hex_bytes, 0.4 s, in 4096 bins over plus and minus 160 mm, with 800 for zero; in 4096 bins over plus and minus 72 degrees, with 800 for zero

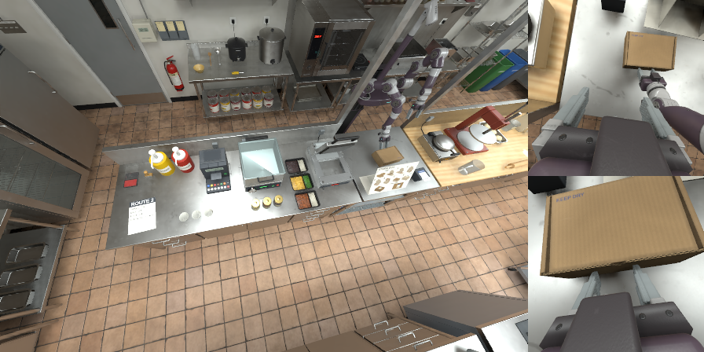R 1375 1484 1094, 21 76 -61, -95 1 -32, 60. L 1502 1185 1249, 8 91 -41, -98 0 -20, 94. Base. Camera 1540, 6 90 44, 100 -6 0

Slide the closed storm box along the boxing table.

87E7DF87080E8057FC5C97F17FB7F87FF8017FB013800800800
